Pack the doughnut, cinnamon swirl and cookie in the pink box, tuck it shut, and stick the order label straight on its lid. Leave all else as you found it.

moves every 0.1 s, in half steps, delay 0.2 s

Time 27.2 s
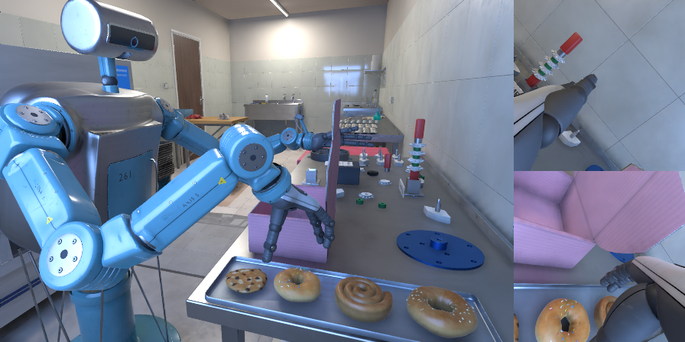C515 R518572377500600500588500547096t515486622i521608623m504608624e439562351 L572543488532498405405493469030t556396574i527356597m504347602e468566546

hold
hold
hold
hold
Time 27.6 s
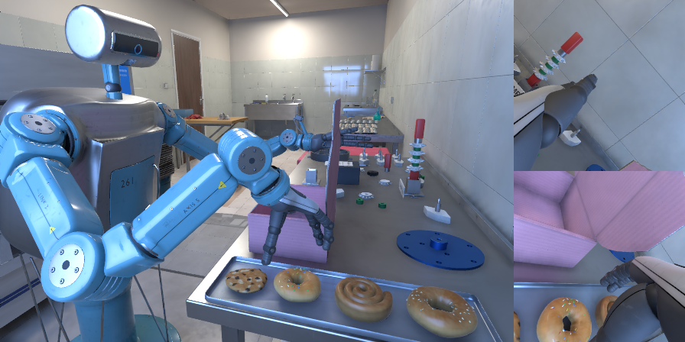C515 R518572377501600500588499547096t515486622i521608623m504608624e440563350 L571542488532498405405493469030t556396574i527356597m504347602e468569545

hold
R504534507
R506564513
R506572513
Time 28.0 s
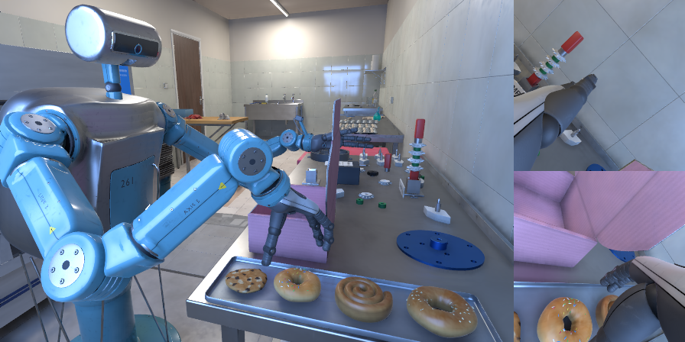C515 R518575378500600500588499547096t515486622i521608623m504608624e439564351 L571543488532498405405493469030t556396574i527356597m504347602e468569545

R503562508
R501554504
R500546500
R500528500
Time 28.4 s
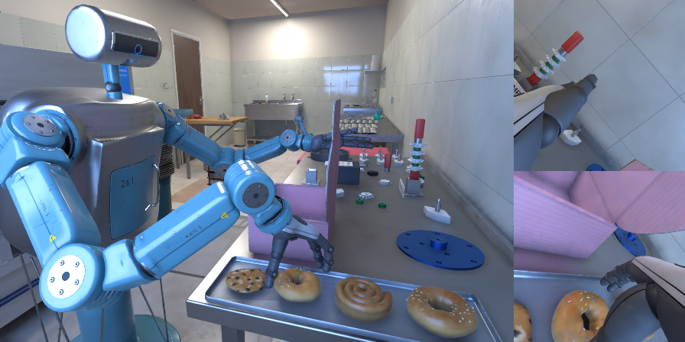C515 R519588379500600500588500547096t515486622i521608623m504608624e435570353 L572543488532498405405493469030t556396574i527356597m504347602e468569545

hold
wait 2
Rt500506502i500496502m500495501
hold
hold
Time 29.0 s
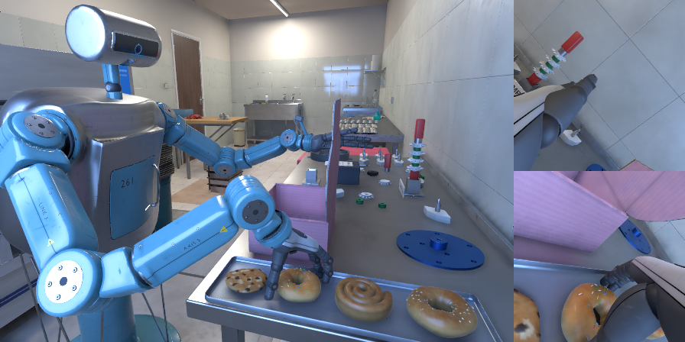C515 R519592379500600500588500547096t515486622i521608623m504608624e434571353 L572543488532498405405493469030t556396574i527356597m504347602e468569545

Rt500504501i500496501m500494500
Rt500506500i500495500
Ri500495500m500495500
Rt499504500i500495500m500494500
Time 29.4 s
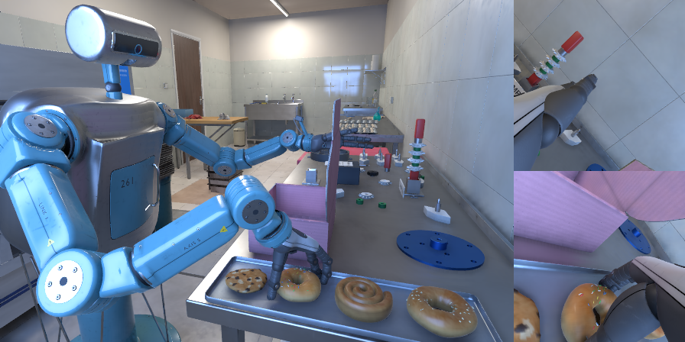C515 R519592379500600500588500547094t516493624i521602625m504601625e434571353 L572543488532498405405493469030t556396574i527356597m504347602e468569545

Rt499505500i500494500
Rt500506500i500494500m500495500
Rt500499500i500495500m500500501
Rt500503500i500499500m500498500
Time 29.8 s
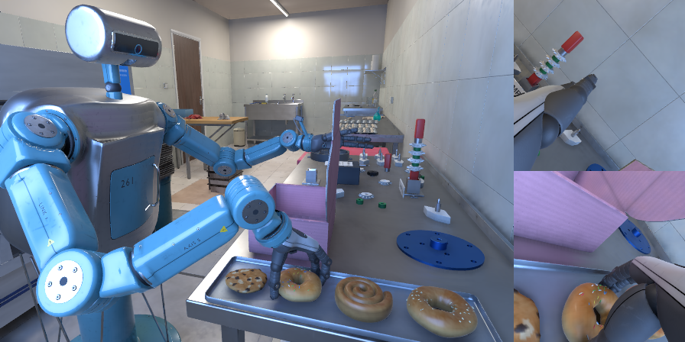C515 R519592379500600500588500547082t515498624i521595625m504596625e434571353 L572543488532498405405493469030t556396574i527356597m504347602e468569545

Rt500506501i500498501m500498500
hold
Rt500507501i500496501m500497500
hold
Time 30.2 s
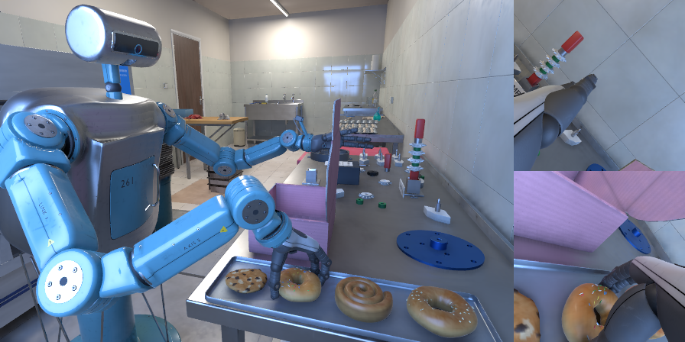C515 R519592379500600500588500547080t515499624i521594625m504595625e434571353 L572543488532498405405493469030t556396574i527356597m504347602e468569545

Rt500505500
hold
hold
R500498500
R500494500
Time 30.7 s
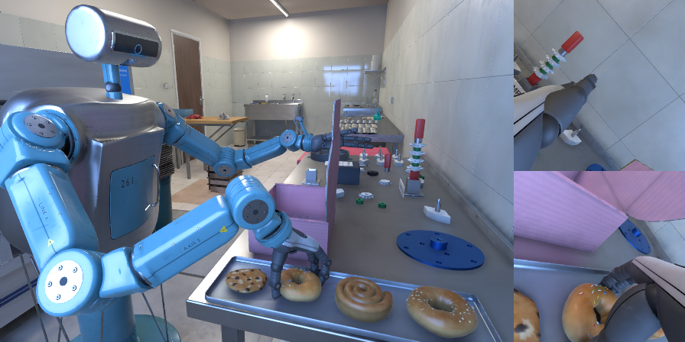C515 R519592379500600500588500547077t515501624i521593626m504594625e434571353 L572543488532498405405493469030t556396574i527356597m504347602e468569545

R500490500
R500484500t499504501i500496500m500497500
R499472498
R498456494
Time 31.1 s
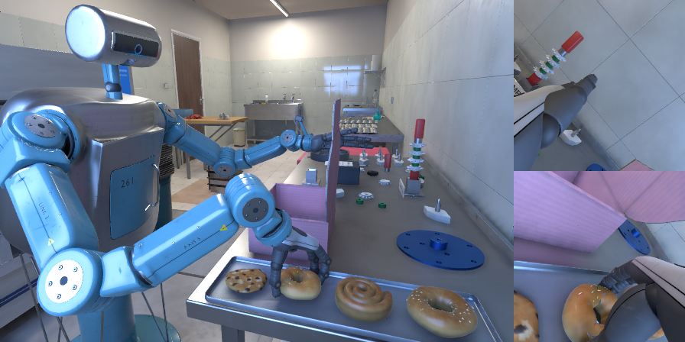C515 R519590379500600500588500547076t515502624i521592626m504594625e435570353 L572543488532498405405493469030t556396574i527356597m504347602e468569545

R492432484500498500500
R482416477500496500500t501505500i500498500
R467412503500492500500
R457418542500488500500
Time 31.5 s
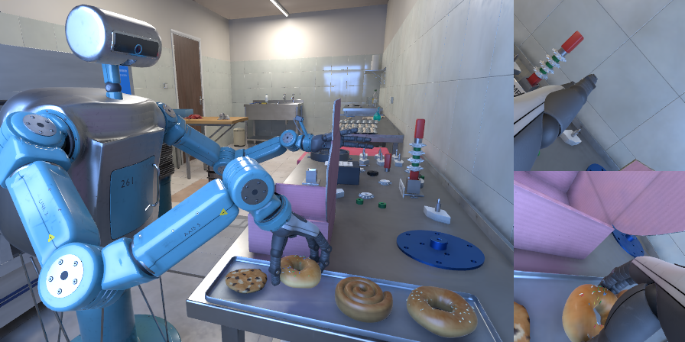C515 R518579377501600500588499548075t515501625i521591626m504593625e437565350 L572543488532498405405493469030t556396574i527356597m504347602e468569545

R466434575498484501500
R487450593498482501500
R510470604501484502500t499505500i500497500m500497500
R526486609501484502500
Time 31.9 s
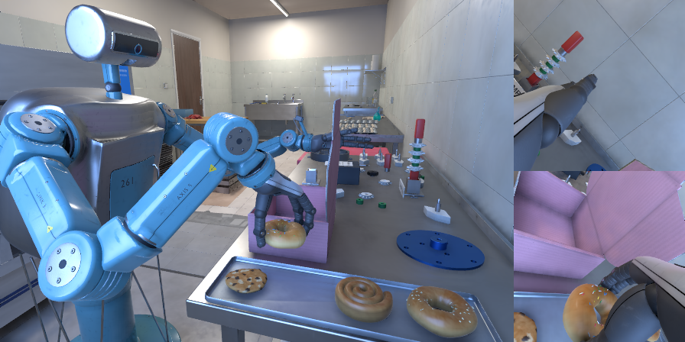C515 R511564387501600500583500556074t515503625i521591626m504593625e443561352 L571543488532498405405493469030t556396574i527356597m504347602e468569545

R535496609500484500500
R538498607502486499500
R538498607502486499500e542466555
R539498609500486500500e540450543
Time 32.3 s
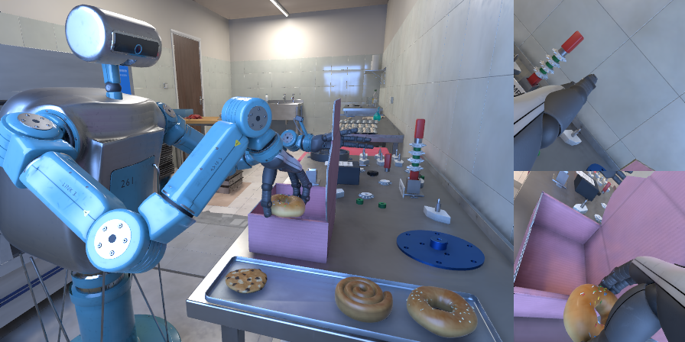C515 R516561409500600499576500565073t515503624i521590625m504592625e454557365 L572543488532498405405493469030t556396574i527356597m504347602e468569545

R540498607499486498500e539452552
R543500604501486497500
R550504599502484499500t501505500i500497500m500496500
R557516593502484499500e526446578
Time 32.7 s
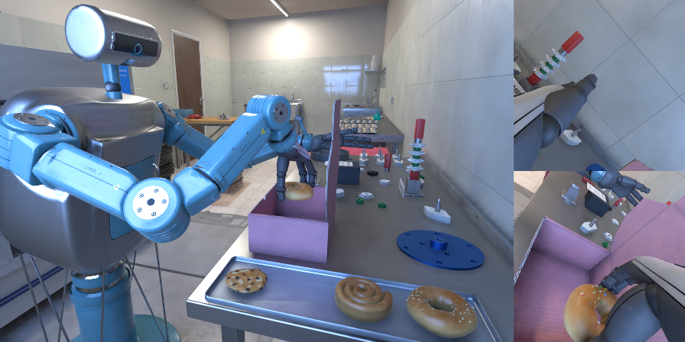C515 R525561432500600499569501572073t515503624i521590625m504592625e462547378 L572543488532498405405493469030t556396574i527356597m504347602e468569545

R553544571502488499500e519452555
R544572544501494497500e508474535
R530594519e501500515
R515600508e497514499
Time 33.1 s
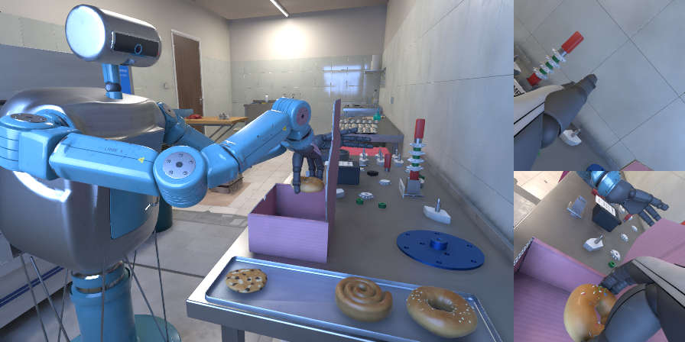C515 R535567449499600500562501579072t515504624i521589625m504591626e466538391 L572543488532498405405493469030t556396574i527356597m504347602e468569545

R506592500e496518493
R504574499e497514497
R501552497e497510499
R499536498e498508501
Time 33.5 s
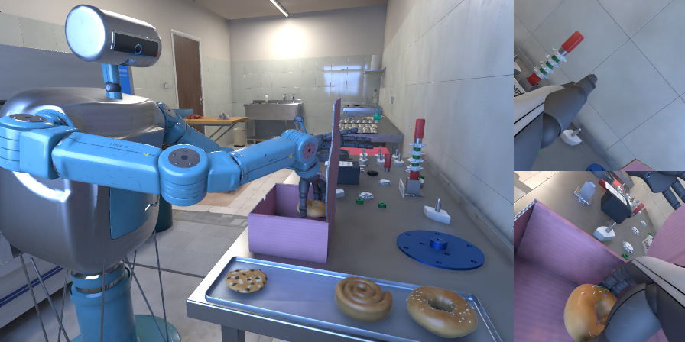C515 R538586451500600500561500579071t516504624i521589625m504591626e466541392 L572543488532498405405493469030t556396574i527356597m504347602e468569545

R499518498e500504500
hold
hold
hold
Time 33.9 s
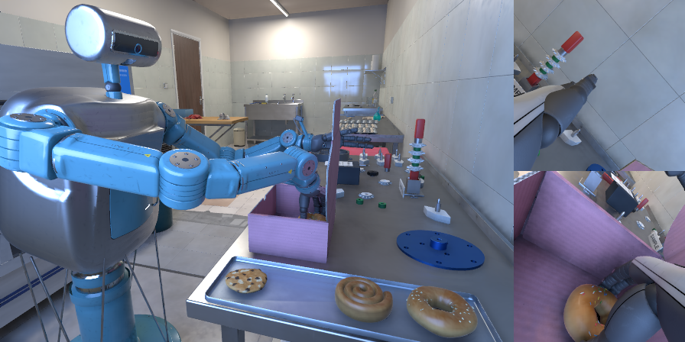C515 R538592451500600500561500579071t516504624i521589625m504591625e465542392 L572543488532498405405493469030t556396574i527356597m504347602e468569545

R500498500t499502500i500499500m500499500
Rt500499500i499500500m500500501
R500496500i500501500m500501500e503490497
R500492500t500498500i500502500m500502500e505484496
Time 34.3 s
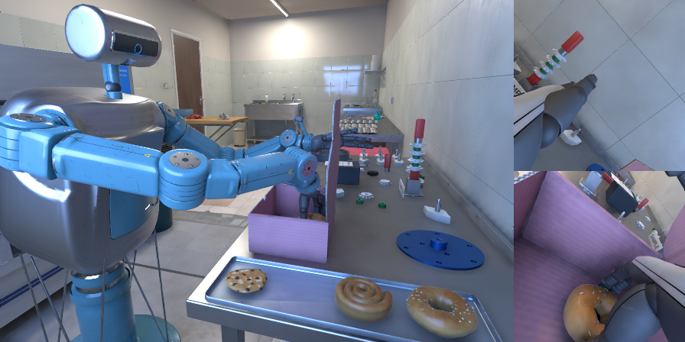C515 R538592451500600500561500579072t515503624i521589625m504591626e465542391 L572543488532498405405493469030t556396574i527356597m504347602e468569545

R500472500t500498500i500503500m500503499e506474492
R498450501t500497500i500503500m500503500e507468489
R492422501t500491500i500508500m500508500e506458481
R483406499t500485498i500509500m500512500e506452473
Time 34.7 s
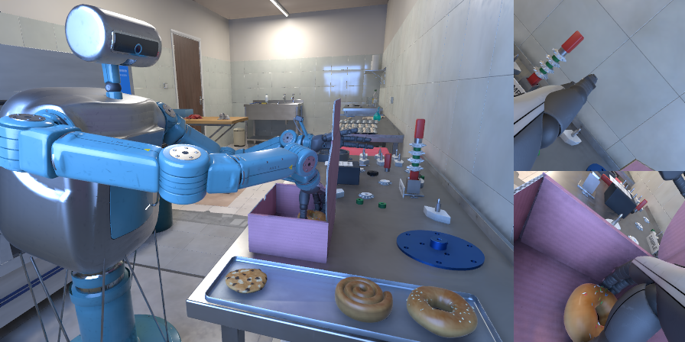C515 R538586451500600500561500579078t515501624i521592625m504594625e466537390 L572543488532498405405493469030t556396574i527356597m504347602e468569545

R475398496t500488499i500508500
R470404485500502500500t500495499i500506499m500505499
R465432453500506500500
R460466420500510500500
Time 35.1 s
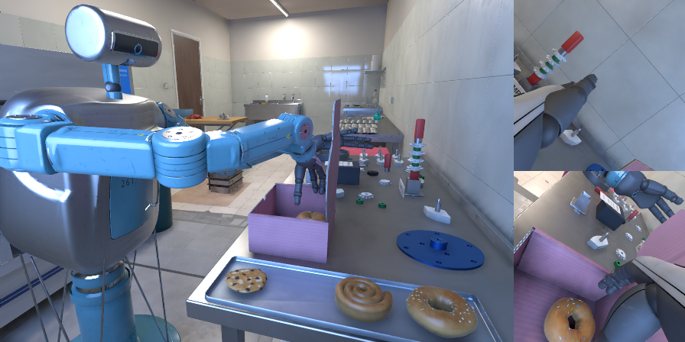C515 R534567450501600500562499579096t515488623i521604625m504606625e467527382 L572543488532498405405493469030t556396574i527356597m504347602e468569545

R460494400501512502500e466500393
R463504396501514502500e459502398
R463508396501514502500e453506404
R463508396500512500500e447508410
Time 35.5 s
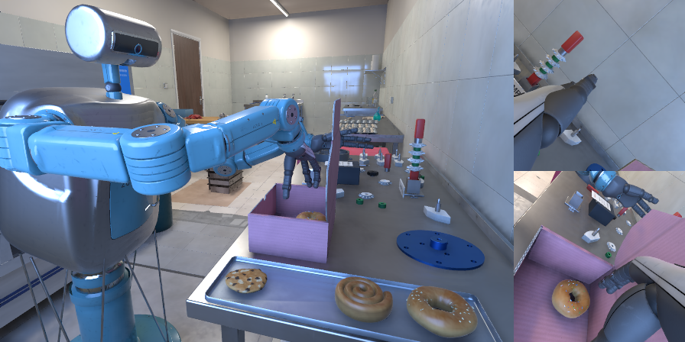C515 R526562431501600500568499573096t515488623i521602625m504605625e460526361 L572543488532498405405493469030t556396574i527356597m504347602e468569545

R463506396500512500500
R463506396501514502500
R463508396501514502500
R463508396500514500500
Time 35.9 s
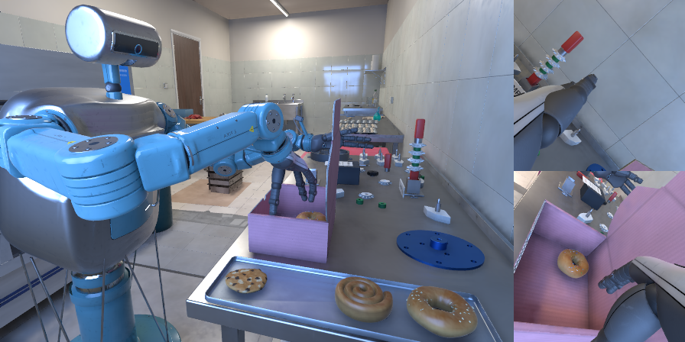C515 R518564409502600501575498566096t515488623i521602625m504605625e448528343 L572543488532498405405493469030t556396574i527356597m504347602e468569545

R463506396500514500500e427498440
R467508395500514500500
R486512395500514500500
R511518401501516502500
